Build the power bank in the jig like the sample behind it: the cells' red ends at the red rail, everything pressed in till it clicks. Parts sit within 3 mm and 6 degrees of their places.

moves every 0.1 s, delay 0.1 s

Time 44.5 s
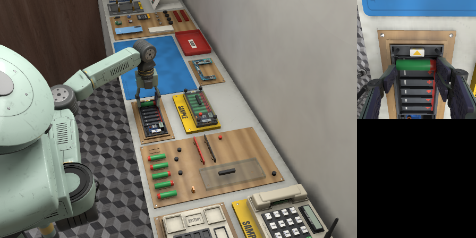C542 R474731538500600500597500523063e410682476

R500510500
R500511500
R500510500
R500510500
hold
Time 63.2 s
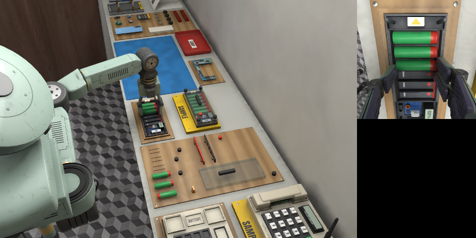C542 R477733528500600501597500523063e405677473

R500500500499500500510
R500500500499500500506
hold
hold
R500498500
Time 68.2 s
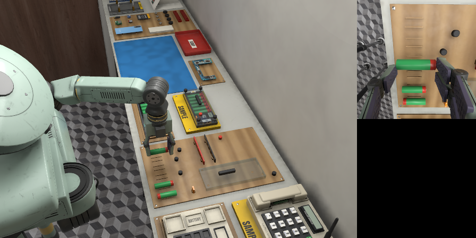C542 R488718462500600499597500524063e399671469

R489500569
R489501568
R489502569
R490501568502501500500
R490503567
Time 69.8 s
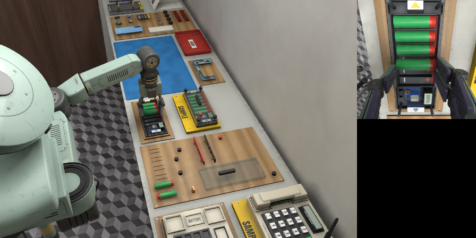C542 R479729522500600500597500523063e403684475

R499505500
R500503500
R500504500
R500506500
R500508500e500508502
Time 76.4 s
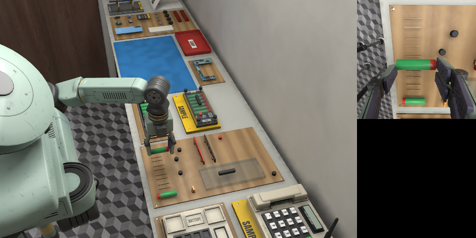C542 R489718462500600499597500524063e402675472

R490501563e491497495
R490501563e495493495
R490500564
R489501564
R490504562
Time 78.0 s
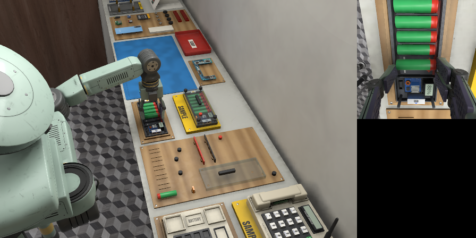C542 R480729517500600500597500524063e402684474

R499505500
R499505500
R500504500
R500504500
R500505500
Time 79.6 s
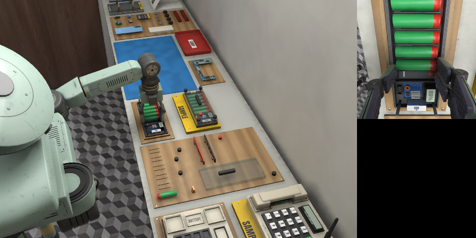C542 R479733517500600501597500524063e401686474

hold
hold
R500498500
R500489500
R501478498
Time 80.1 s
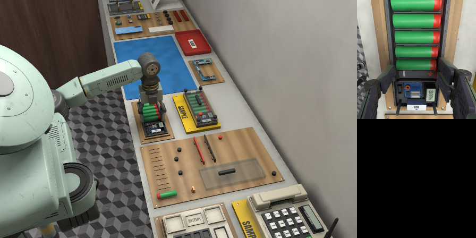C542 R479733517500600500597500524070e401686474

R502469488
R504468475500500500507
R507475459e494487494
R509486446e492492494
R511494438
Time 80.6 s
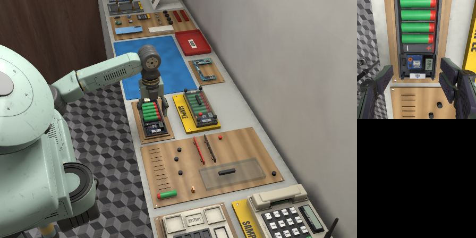C542 R482719505500600500597500523077e400679472

R511499437
R511501436
R511501436
R512500435
R511500435
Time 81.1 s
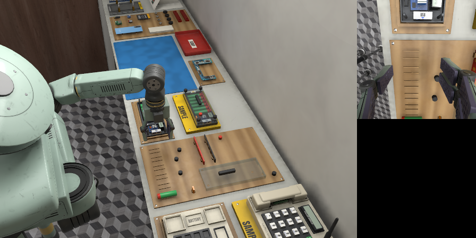C542 R487718472500600501597500524077e398674469

R511500436e515488501
R511501435e521490504
R511503438e529501511
R510506442e532501511
R509513451e529499508
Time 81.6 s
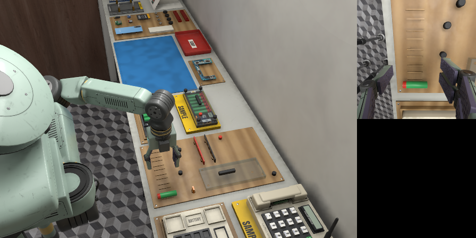C542 R492719440500600501597500524076e406668471

R507518463e526504508
R504521477e521518512
R502520490e513519510
R501512497e505511505
hold
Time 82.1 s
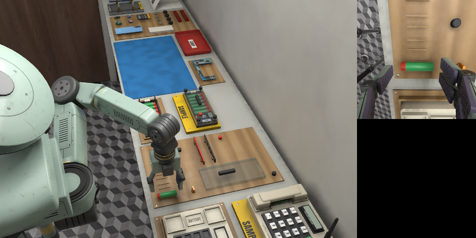C542 R494728427500600500597500524077e418672475

R500500500
hold
hold
hold
R500505500
R500510500
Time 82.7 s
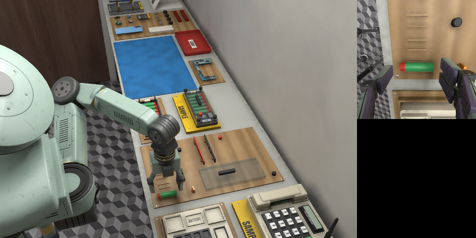C542 R495728427500600500597500524077e419673476

R500513500
R501511501
R500508500
R500505500500500500476
hold
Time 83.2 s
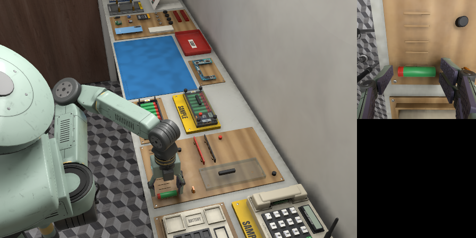C542 R495733427500600500597500523077e419675476

hold
hold
hold
hold
hold
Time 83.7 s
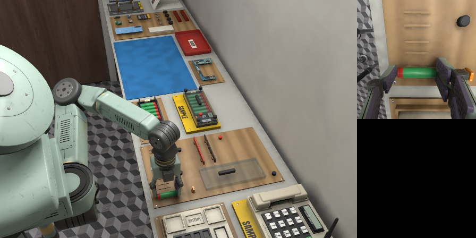C542 R495734427500600500597500523064e419675476

hold
R500499500
R500490500
R500481501500501500500
R499476504500507500500
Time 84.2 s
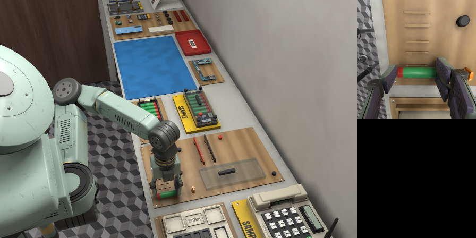C542 R495732427500600500597500523063e419675476

R499475507500516500500
R498476516500527500500
R496480525500534500500e492513502
R494487534500538501500e483506498
R493492540501540500500e475500494
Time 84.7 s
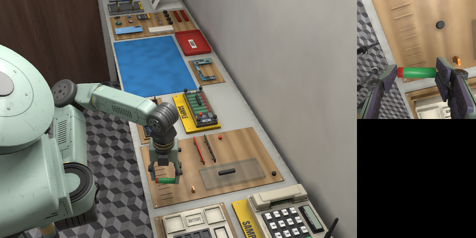C542 R494720433500600499599499490063e416677477

R493496542501540500500e474497492
R493499542501539500500e477500493
R493500543501540500500e480497492
R493500543501540500500e483499494
R493500543501540500500e485496493
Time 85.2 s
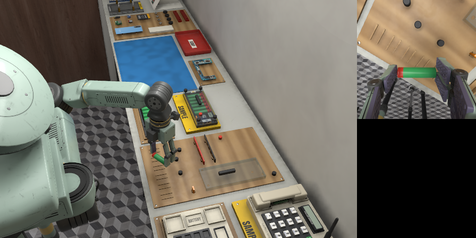C542 R490718454500600500570500428063e404677473

R493500542500540500500e489504497
R493500541500540500500e491500496
R493500542501540500500e494504499
R493500542501539499500e495497497
R493500542501539500500e498500499
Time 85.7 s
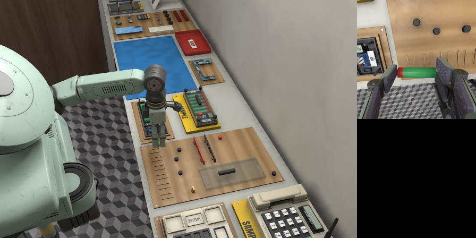C542 R487718476500600499506499400063e399678471

R493500544501541500500e500500500
R494500543501541500500e502500501
R494501541500540500500e505502503
R494503539501540500500e504501502
R495508535501540500500e504501502
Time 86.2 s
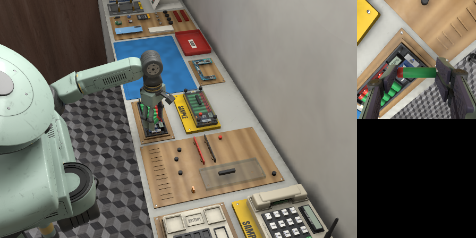C542 R483718498500600499441499419063e399678472

R495511529501539500500e504505503
R497516521500535500500e503513505
R498519514500530500500
R500518507501518500500
R500516502501508500500
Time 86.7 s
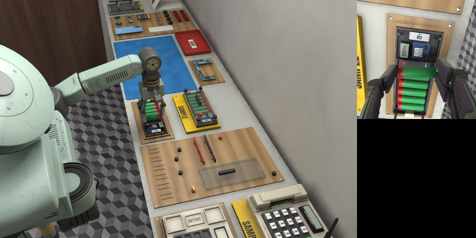C542 R481725511500600499405500470063e401683474

R500510499
hold
hold
hold
R500502500
R500505499
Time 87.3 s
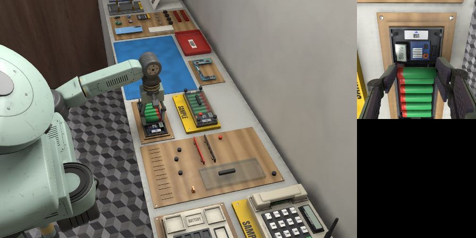C542 R481729512500600500403500477063e400685474

R500505499500499499500
R500504500
R500504500
R500506500
R500508500
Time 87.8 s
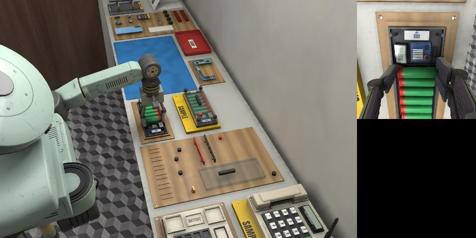C542 R481731512501600500403501476063e400686474

R500510500
R500511500
R500511500
R501511500
hold
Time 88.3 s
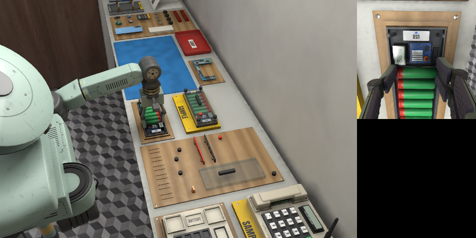C542 R481733512500600501403500476063e400687474

hold
hold
R501506500499501500500
R501503500
R501501500
R501500500499501500510
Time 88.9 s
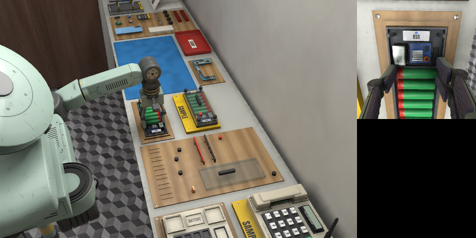C542 R481733512500600501403501476063e399687474

R501500500500500500506
R500500500500500500500
hold
R500498500
R500488500
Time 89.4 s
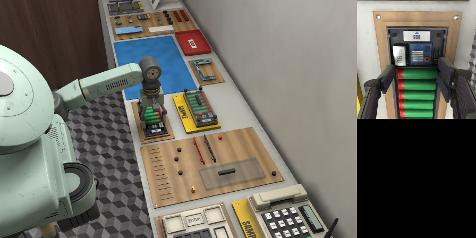C542 R481733512500600500403501476069e400687474

R501475497
R506466485
R513467471500500501460
R521477455500500501460
R526488443500500500460
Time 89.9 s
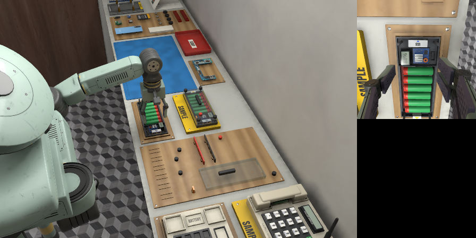C542 R483722506500600500403500476068e401681473

R528497437499501500460
R529499435499501500462
R530500435
R529500436e526485502
R530500435
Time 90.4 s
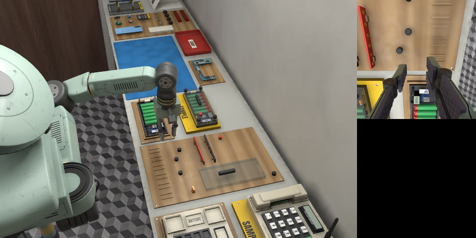C542 R497718475500600501403500477028e409675474

R530501434
R530502435499501499500e543492504
R528504438e548502506
R523509447e543506505
R519516457e537503501
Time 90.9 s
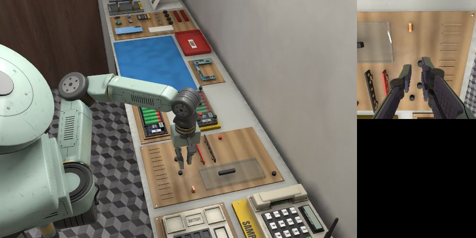C542 R511719443500600501403500478017e428669475

R512520474499500500500
R506520487
R502514496
hold
hold
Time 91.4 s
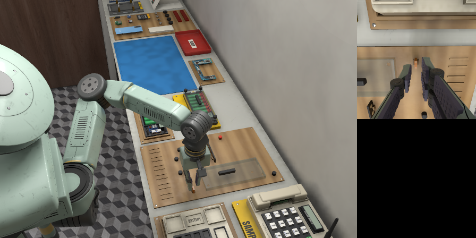C542 R517727430500600500403500478016e439671476

hold
R501506500
R501511500500499500500
R501514500
R500512500
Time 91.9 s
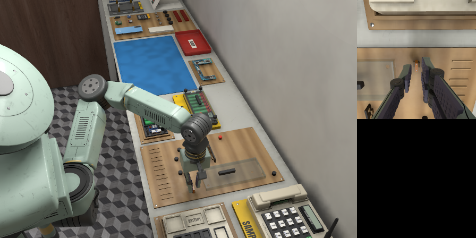C542 R517730430500600500403500477016e440672476

R500509500
R500505500500500500483
hold
R500501500
hold
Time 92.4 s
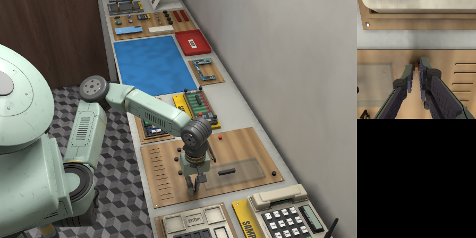C542 R517734430500600500403500477006e440674477

hold
hold
hold
hold
R500499500
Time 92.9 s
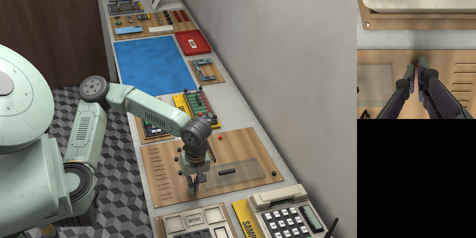C542 R517734430500600500403500477004e440674477

R500491500
R499481501
R496471506
R491467514
R483472530
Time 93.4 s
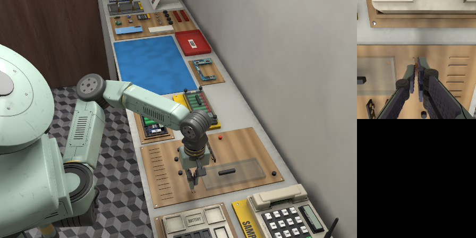C542 R516725431500600500403500477004e438671476

R475481544
R469491553
R468497555
R468501555
R467501556
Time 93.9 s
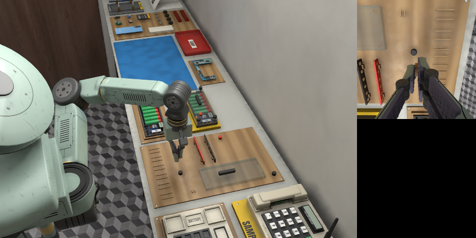C542 R503718455500600499403500477004e419675476

R466501557e459499488
R467500555e464492485
R467500557e469497487
R467501556
R469505554e480502492
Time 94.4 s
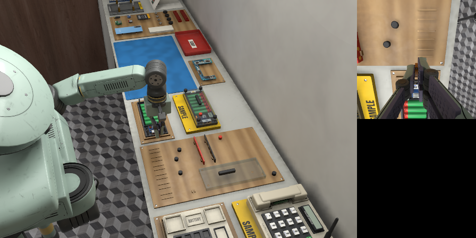C542 R486718483500600499403500477004e400677472

R471509549e484496491
R478517538e488500494
R486524525
R494525512
R498521505
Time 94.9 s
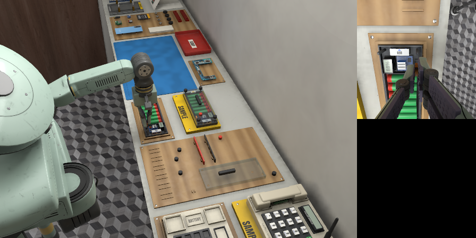C542 R475726503500600499403500477004e393679469

R500511500
hold
R500500500
hold
R501501500
R501503499
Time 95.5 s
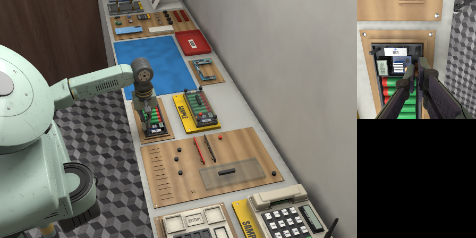C542 R474730503500600500403500477004e392682469

R501505499
R500506500
R500506500
R500507500
R500508500
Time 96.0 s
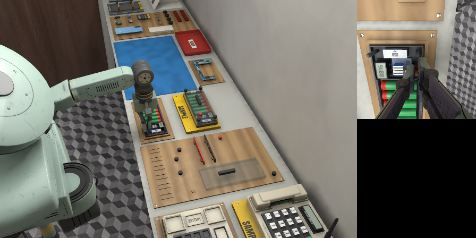C542 R475732503500600500403500477004e392683470

R500509500
R500511500
R500511500
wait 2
R500507500
R500503500
R500502500
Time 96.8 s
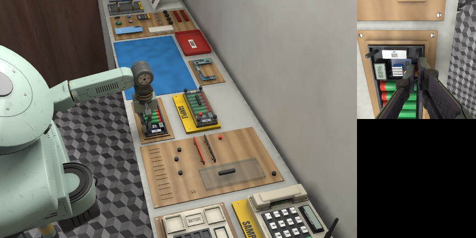C542 R474733503500600501403500477004e391684470

R500500500500500500510
R500500500500500500505
hold
hold
R500498500
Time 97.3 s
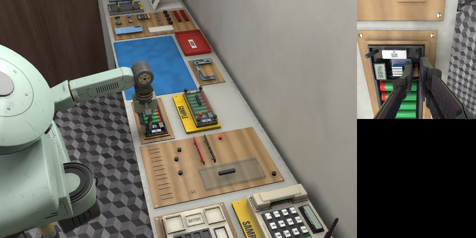C542 R474733503500600500403500477011e391684470

R501489500
R502478499
R511470495
R523469490500500500505
R539477484
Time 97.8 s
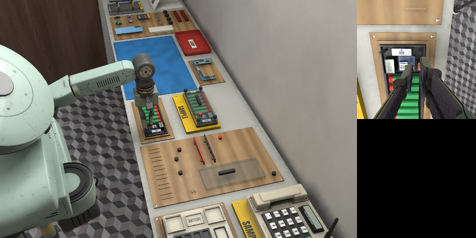C542 R477724502500600500403500477011e393680470

R551486479
R558495476
R560499474
R559501475
R558500475
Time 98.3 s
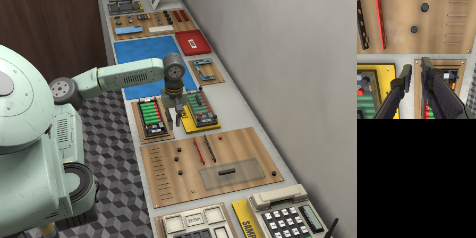C542 R504718491499600500403499477016e414674475

R557502475
R553505477
R545511481
R536516485
R521520492
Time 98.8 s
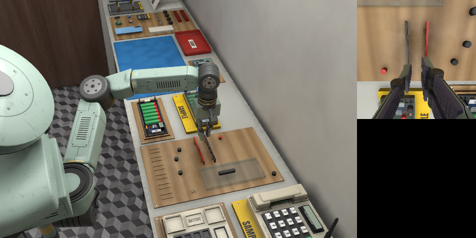C542 R531721479499600500403499477016e440673477

R509518497
R502511499
hold
hold
hold
hold
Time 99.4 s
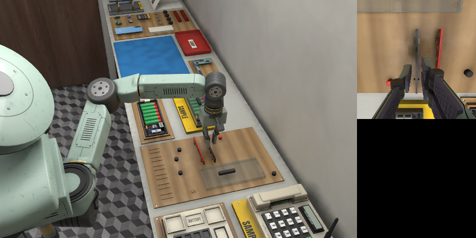C542 R535727477500600500403500477016e445676477

R500505500
R500510500
R500513500
R500512500
R499508500
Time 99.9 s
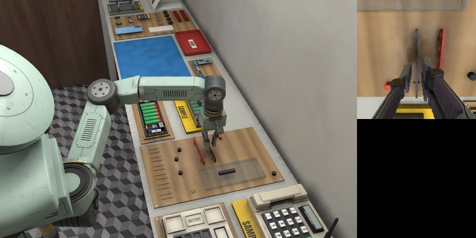C542 R535731477500600500403500477016e445678478

R499505500500500500484
hold
hold
hold
hold
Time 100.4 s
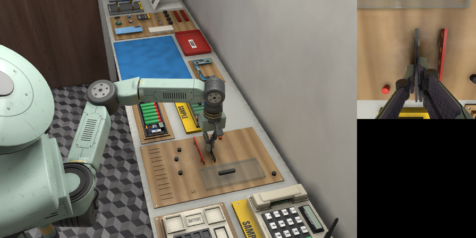C542 R534733477500600500403500477004e444679478

hold
hold
hold
R500498500
R500490500
